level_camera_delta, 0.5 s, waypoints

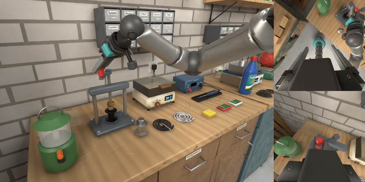R -147 155 589, -58 65 49, 64 0 77, 22. L -57 -63 319, 0 100 0, 24 0 97, 80. Camera 461, 0 39 92, 100 0 0

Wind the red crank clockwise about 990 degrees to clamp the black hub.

R418499565500499500488 L500500500500500500500
